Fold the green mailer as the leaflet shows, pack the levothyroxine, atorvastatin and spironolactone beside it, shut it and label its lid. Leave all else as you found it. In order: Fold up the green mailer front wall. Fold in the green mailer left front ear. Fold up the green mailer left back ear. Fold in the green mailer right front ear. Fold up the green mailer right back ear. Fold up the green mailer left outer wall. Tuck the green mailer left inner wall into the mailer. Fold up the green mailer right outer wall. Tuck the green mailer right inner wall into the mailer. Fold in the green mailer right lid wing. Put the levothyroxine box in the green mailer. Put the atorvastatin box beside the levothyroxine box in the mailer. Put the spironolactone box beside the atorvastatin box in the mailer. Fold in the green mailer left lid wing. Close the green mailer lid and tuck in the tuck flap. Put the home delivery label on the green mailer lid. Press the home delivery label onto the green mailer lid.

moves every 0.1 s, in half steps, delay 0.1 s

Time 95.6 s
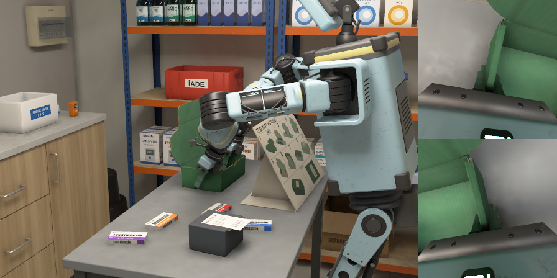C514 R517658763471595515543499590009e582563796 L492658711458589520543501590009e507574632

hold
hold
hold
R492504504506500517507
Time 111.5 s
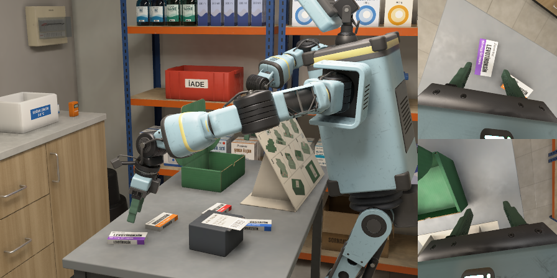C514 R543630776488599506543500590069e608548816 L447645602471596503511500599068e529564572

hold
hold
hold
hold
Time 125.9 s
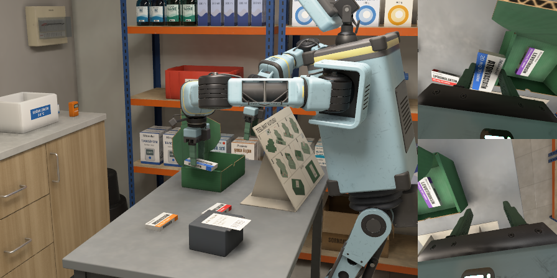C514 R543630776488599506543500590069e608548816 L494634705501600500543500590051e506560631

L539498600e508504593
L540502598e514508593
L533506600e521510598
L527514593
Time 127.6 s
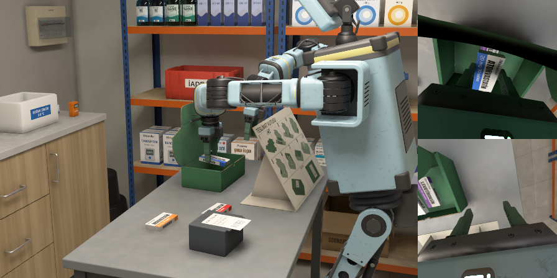C514 R543630776488599506543500590069e608548816 L504644735502600499543500590051e512570661

L502554501501500498500
L502540501501502498515e507518509
L498520499
L500506500500500500500
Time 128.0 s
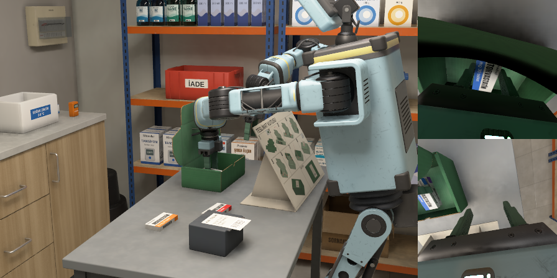C514 R543630776488599506543500590069e608548816 L504655735504600499544499590051e514575663

hold
L500494500
L505464498502500505500
L511432493505500510500
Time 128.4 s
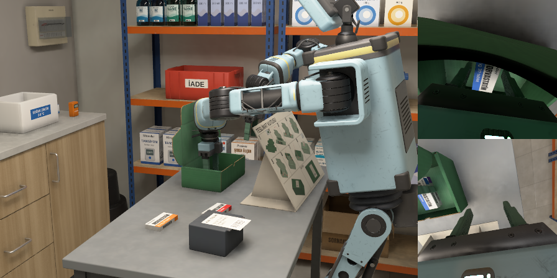C514 R543630776488599506543500590069e608548816 L504655735504600499544499590066e514575663

L514418492505500510500
L509422486504500508503
L495442456504500508500e481452444
L477462419504500508500e475458412
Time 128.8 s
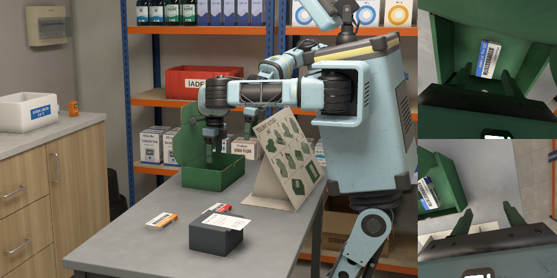C514 R543630776488599506543500590069e608548816 L507639733496600502544499590068e510565657

L462482401504500508500e478476398
L454496400502500505500e487490397
L452502401502500505500e495494400
L457502405502504505500e500494402
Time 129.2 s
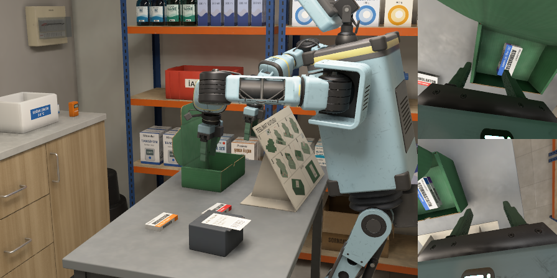C514 R543630776488599506543500590069e608548816 L499634713491599505544499590069e506558635

L482502410499530504500e505496408
L508498415497558501500e511494412
L519498420496570499500
L521500420496572499500
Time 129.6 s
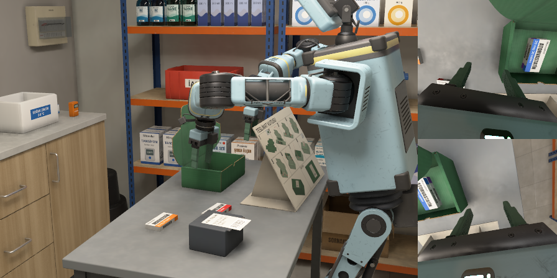C514 R543630776488599506543500590069e608548816 L495634693490599508563500578069e507557614

L522502419496572500500
L520500418496570500500
L520500418494572498500e532496426
L521504420494572498500e533496433
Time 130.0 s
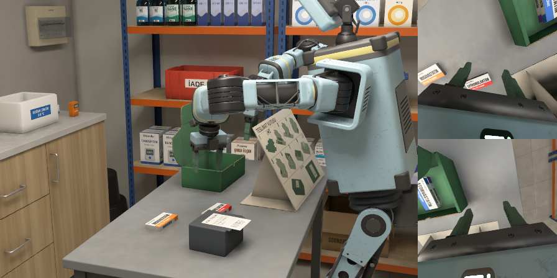C514 R543630776488599506543500590069e608548816 L500634674495599510594502533069e513558595

L520518429496572499500
L517536436496572499500
L515552444494572500500
L514558452496566500500
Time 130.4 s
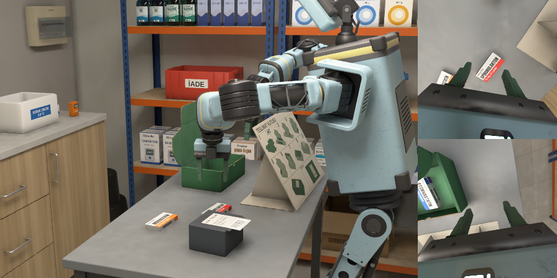C514 R543629776488599506543500590069e608548816 L505638658501600508598501479069e520559582

L508538473498542499500
L502512490
hold
hold
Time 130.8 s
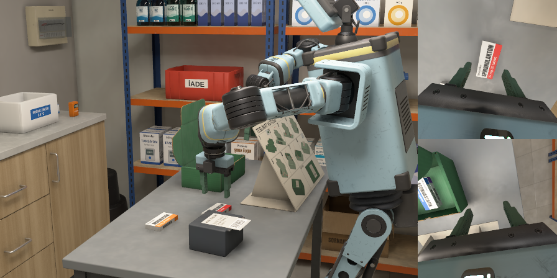C514 R543630776488599506543500590069e608548816 L507646652503600505586500449069e523562579

hold
L501536498e493508512
L503570497500500500497e487516519
L503568499
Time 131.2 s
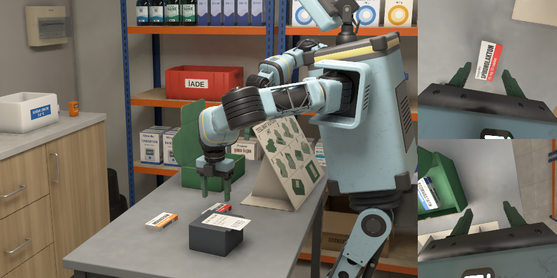C514 R543629776488599506543500590069e608548816 L507651651503600505586500449069e522563580

L501548503500500500497
L499522502
L500506500500500500497
hold
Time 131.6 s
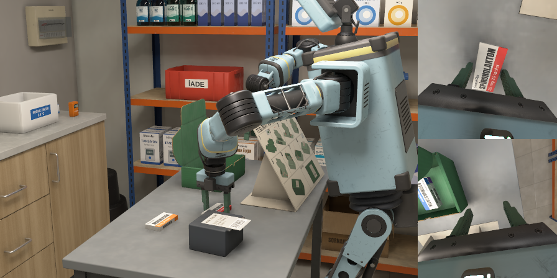C514 R543629776488599506543500590069e608548816 L507660651503600505586500449060e520566583

L500500500500500500497
L500500500
L500500500500500500497
hold
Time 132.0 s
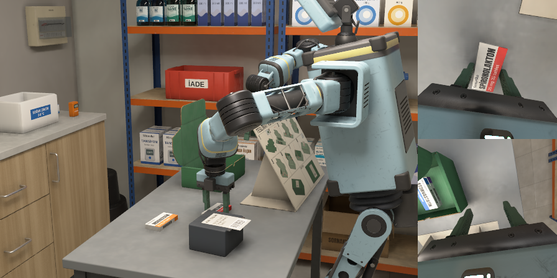C514 R543630776488599506543500590069e608548816 L507660651503600505586499449054e520566583

L500500500500500500497
hold
L500500500500500500497
hold
L500492500
L499458497500500500496
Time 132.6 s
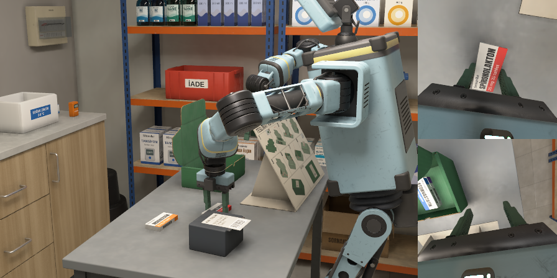C514 R543630776488599506543500590069e608548816 L507660651503600505586499449051e520566583

L498424499500496500509
L494414517500470500500
L489420536500442500509e491472512
L484430548500430500500e483472528
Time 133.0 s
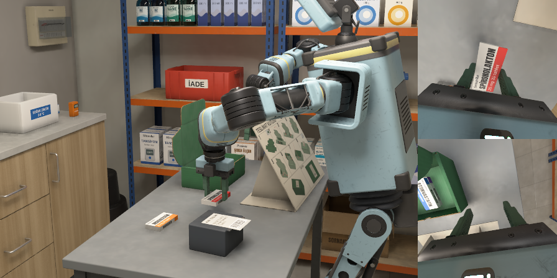C514 R543629776488599506543500590069e608548816 L506646653503600505591500458051e522562580

L482440555498428499500e475476538
L479464567498428499500e465482559
L481492580501428498500e460492579
L477496590502428501500
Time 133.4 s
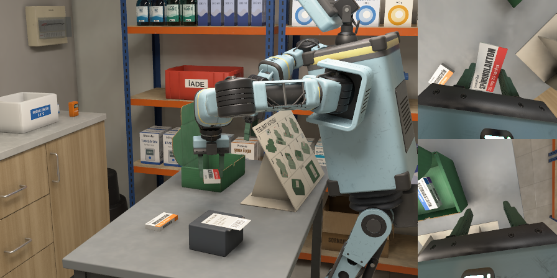C514 R543630776488599506543500590069e608548816 L503634665500600505599500511051e516557589

L479502586500430500500
L479502586500428500500
L478500588500428500500
L478500588500428500500e483498592
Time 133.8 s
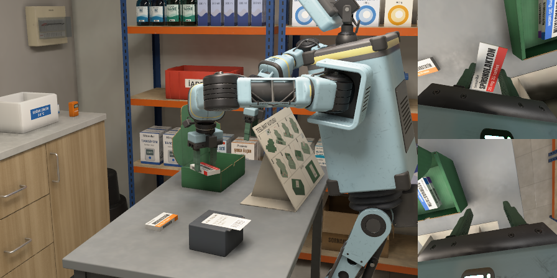C514 R543630776488599506543500590069e608548815 L497634684497600504579500561051e509557608

L482500587500432500500e489498592
L506498592502458501500e494502590
L532498597e501504590
L543500597e506504592
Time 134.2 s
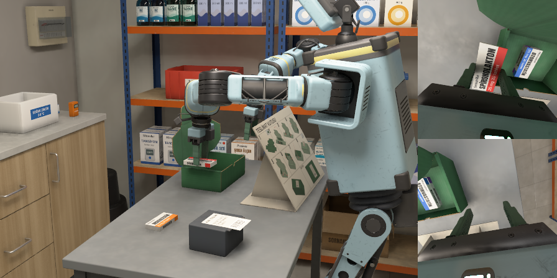C514 R543630776488599506543500590069e608548816 L495634704496600502544500590051e506557629

L543500597
L538508598500500500500
L531512593
L519510556
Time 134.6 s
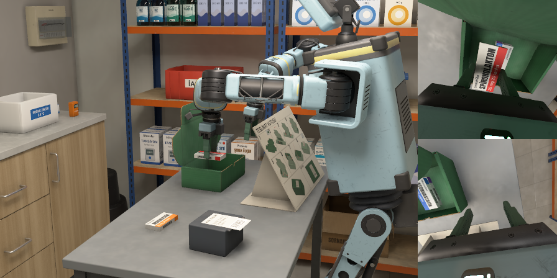C514 R543630776488599506543500590069e608548815 L504635726496600502543500590051e508559650

L506502517
L500500500
hold
hold
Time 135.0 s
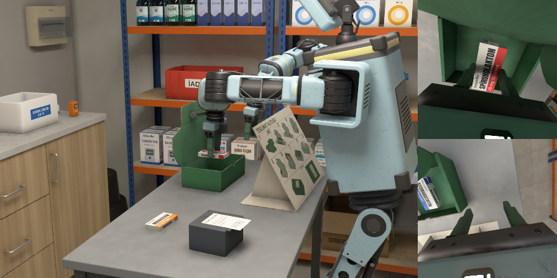C514 R543629776488599506543500590069e608548815 L506636734496600503543499590051e510561657

hold
hold
hold
hold
hold
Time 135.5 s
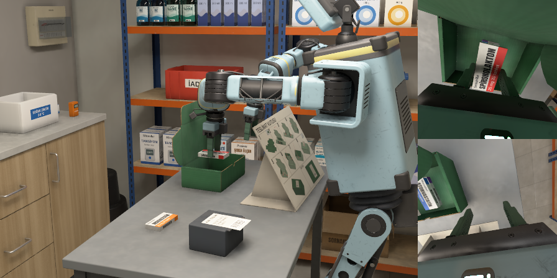C514 R543630776488599506543500590069e608548816 L506636734496600503543499590051e510561657

L500544500e502518507
L500584500e506542513
L501578498e505542510
L500544500500500500515
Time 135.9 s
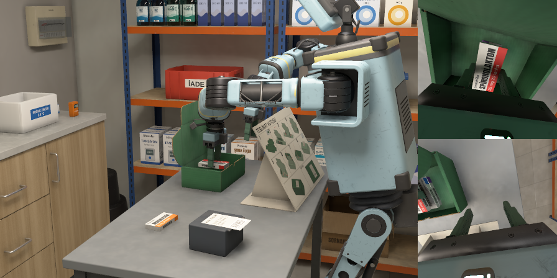C514 R543630776488599506543500590069e608548816 L506647733496600502543500590051e511566659

L503522499
hold
hold
L500492500
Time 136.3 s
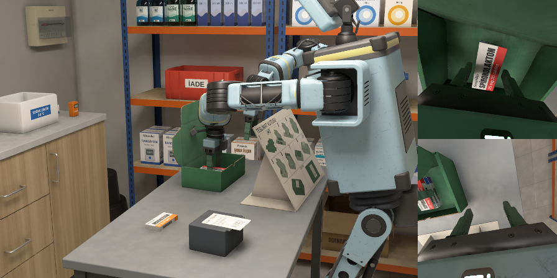C514 R543629776488599506543500590069e608548816 L507651733496600502543500590066e512569660

L503446499
R494502493500500500528 L502402490
R469510458 L491412456e482442446
R442522416 L477454419500500500500e477460419
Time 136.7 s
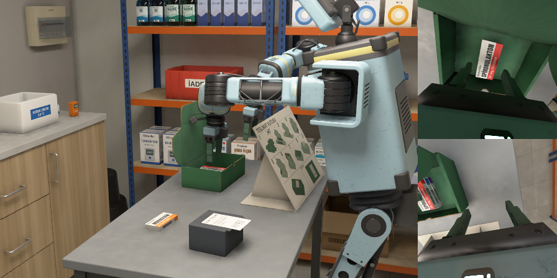C514 R542630775488599506543500590086e607548815 L507637732496600503543499590066e510563657

R432520391 L461484400e480480405
R435510384 L452496399e485492403
R443504385 L451498403e492494407
R448510389 L458502407502504501497e498498409
